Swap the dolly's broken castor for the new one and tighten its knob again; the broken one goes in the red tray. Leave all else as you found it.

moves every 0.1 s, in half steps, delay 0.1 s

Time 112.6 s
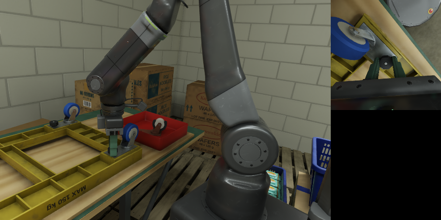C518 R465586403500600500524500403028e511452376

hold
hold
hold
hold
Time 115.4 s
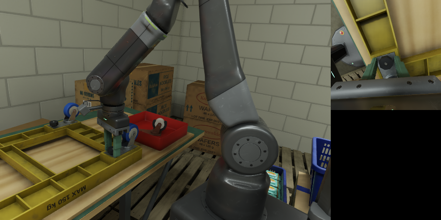C518 R465586403500600500427500569039e511452376

R500500500500490500500
hold
R503498500500500500460
hold
hold
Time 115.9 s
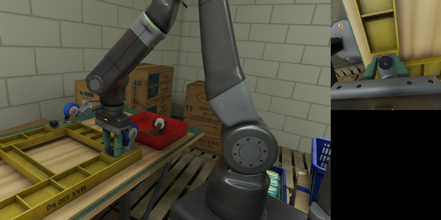C518 R465586403500600500421500562039e511452376

R502500499
hold
hold
hold
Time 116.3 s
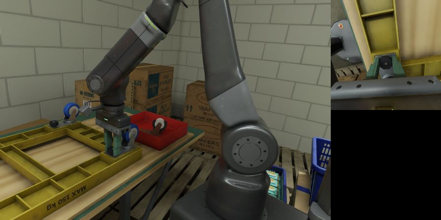C518 R465586403500600500421500562028e511452376

hold
R500500500500534500500
R500500500500568500500
R500500500500586500500
R500500500500594500500
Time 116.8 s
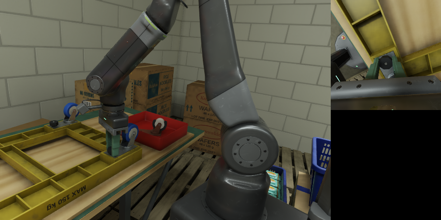C518 R465586403500600500446500584028e511452376

R500500500500596500500
R500500500500596500500
R500500500500598500500
R500500500500598500500
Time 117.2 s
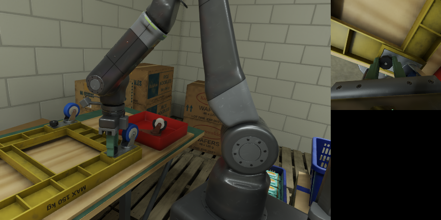C518 R465586403500600500517500599028e511452376

R502500499500598500500
R502500499500598500500
R502500499500598500500
R502500499500598500500
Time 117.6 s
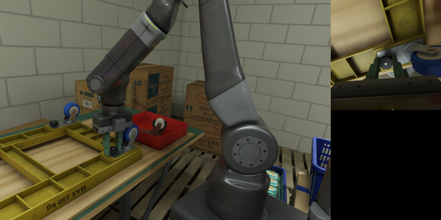C518 R465586403500600500580500560028e511452376

R502500499500598500500
R502500499500598500500
R502500499500596500500
R502500499500596500500
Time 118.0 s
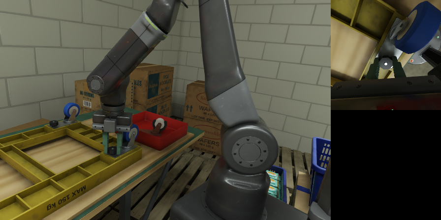C518 R465587403500600500599500490028e511452376

R502500499500598500500
R502500499500598500500
R502500499500592500500
R502500499500582500500
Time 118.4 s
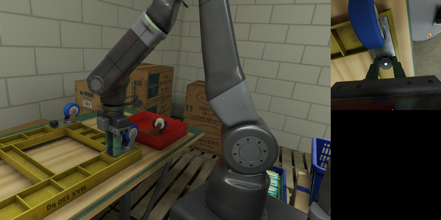C518 R465587403500600500567500426028e511452376

R502500499500570500500
R502500499500558500500
R500500500500544500500
R500500500500534500500
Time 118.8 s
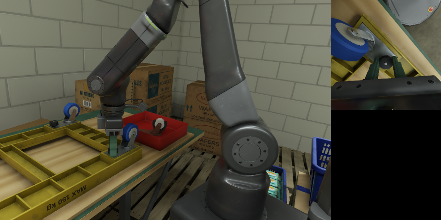C518 R465587403500600500526500403029e511452376

R503500500500522500500
hold
hold
R503500500500504500512
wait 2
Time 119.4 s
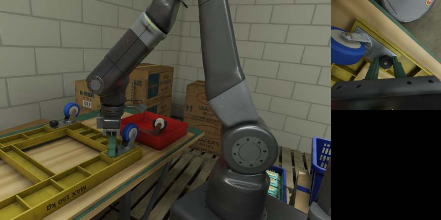C518 R465587403500600500516500401030e511452376

hold
R503496500
R502480499
R500462500
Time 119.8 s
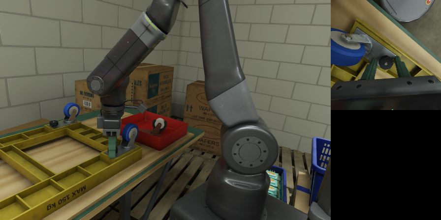C518 R465586403500600500514500401042e511452376

R500436500
R502414499500500500517
R502406499
R503410500500500500530
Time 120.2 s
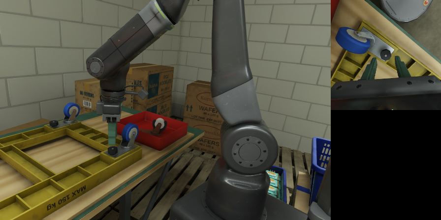C518 R465573403500600500514500401042e522448374

R501432502
R500456500
R500480500
R500494500
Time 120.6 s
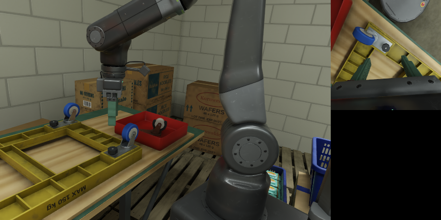C518 R465558403500600500514500401072e533445371

hold
hold
hold
hold
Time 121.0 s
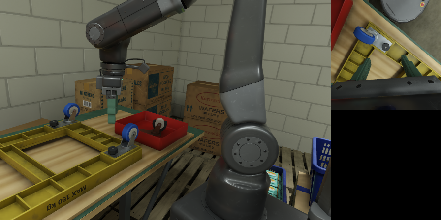C518 R465557403500600500514500401072e534445371

hold
hold
hold
hold
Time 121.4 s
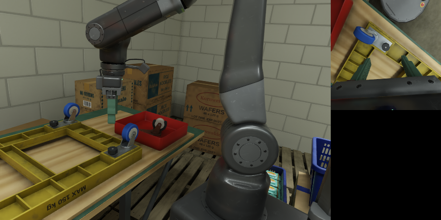C518 R465557403500600500514500401072e534445371

done
